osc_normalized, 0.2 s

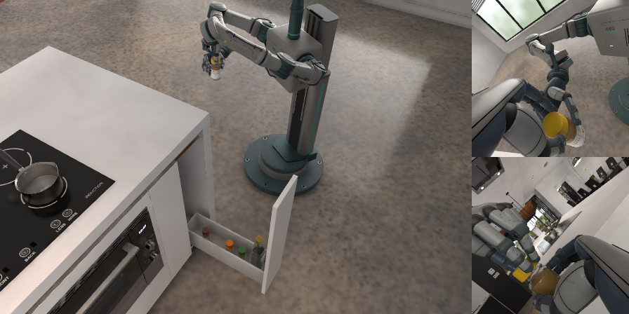R 519 74 1016, 27 96 -2, 96 -27 6, 35, tips 16 19 122, 22 69 123, 5 69 123, -12 69 119, -27 66 108. L 515 80 1064, 0 1 -100, 39 92 1, 34, tips 15 -22 121, 23 -70 123, 7 -71 122, -8 -30 75, -17 -31 66. Camera 1124 1374 2006, -32 -59 -74, -88 48 1

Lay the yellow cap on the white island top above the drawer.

[0.000, 0.000, 0.000, 0.000, 0.000, 0.000, 0.56, 0.000, 0.000, 0.000, 0.000, 0.000, 0.000, 0.000, 0.000, 0.000, 0.000, 0.000, 0.000, 0.000, 0.000, 0.000, 0.001, 0.003, 0.000, -0.005, -0.013, 0.435, 0.62, 0.003, -0.028, -0.011, 0.001, 0.031, -0.008, -0.006, 0.033, -0.006, 0.003, 0.001, -0.009, 0.000, 0.005, -0.017]
